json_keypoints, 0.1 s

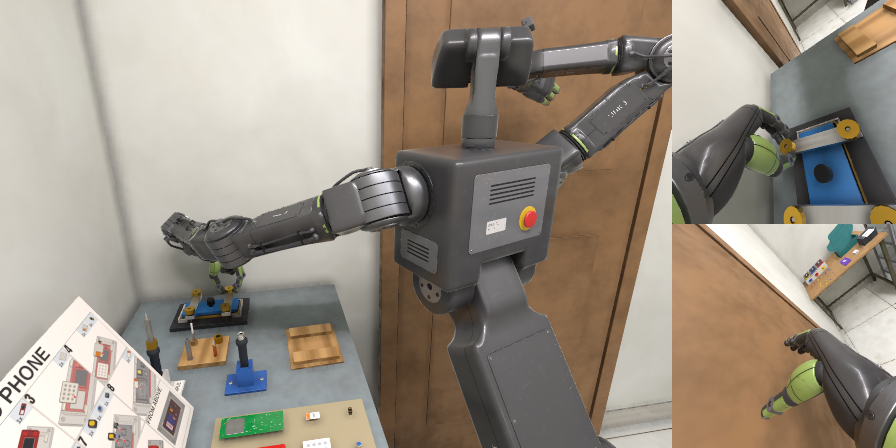R 217 -382 586, 82 -55 -14, -57 -80 -20, 96, tips 15 -12 123, 21 106 124, 4 106 125, -13 107 122, -28 104 102. L 510 405 59, 1 -1 -100, 8 100 -1, 18, tips 15 -30 124, 24 -63 125, 6 -63 125, -10 -42 56, -22 -42 51. Base. Camera -529 609 578, 84 -45 -32, -48 -88 -2
{"right": {"points": [118.9, -315.8, 603.2, 250.6, -336.0, 597.5, 184.3, -428.3, 574.1], "thumb": [14.9, -12.0, 123.1], "index": [21.1, 105.7, 124.2], "middle": [3.9, 106.3, 125.3], "ring": [-12.5, 106.7, 121.6], "little": [-28.1, 104.4, 102.2]}, "left": {"points": [509.2, 407.1, 178.9, 511.5, 424.2, 58.6, 508.3, 386.6, 59.1], "thumb": [15.5, -30.3, 123.9], "index": [23.9, -63.0, 125.0], "middle": [5.8, -63.1, 124.7], "ring": [-10.0, -42.1, 56.1], "little": [-21.9, -41.6, 51.0]}, "base": [0.0, 0.0, 0.000]}

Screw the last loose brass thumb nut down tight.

{"right": {"points": [119.4, -316.8, 602.6, 251.0, -337.0, 596.9, 184.7, -429.3, 573.4]}, "left": {"points": [509.4, 405.8, 179.3, 510.3, 422.7, 59.2, 509.8, 387.6, 59.4], "thumb": [16.5, -30.3, 123.9], "index": [23.9, -64.0, 125.0], "middle": [5.8, -64.1, 124.7], "ring": [-10.4, -41.7, 56.6], "little": [-21.3, -41.7, 51.5]}}
